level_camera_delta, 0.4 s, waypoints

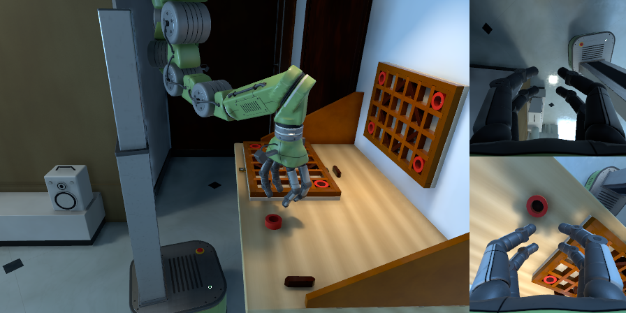R 121 388 613, 1 100 1, -62 -1 78, 35, tips 18 -26 146, 18 25 147, -18 26 147, -18 -25 146. L -221 388 1640, 1 100 0, 11 0 -99, 30, tips 18 23 147, 18 -23 147, -18 -23 147, -18 23 147. Base. Camera 445, 1 43 90, 100 -1 0

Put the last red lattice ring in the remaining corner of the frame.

R476507456499513501501t500500500i500500500m500500499r500500500 L500500499500500500499t500500500i500500500m500500500r500500500 B500500500
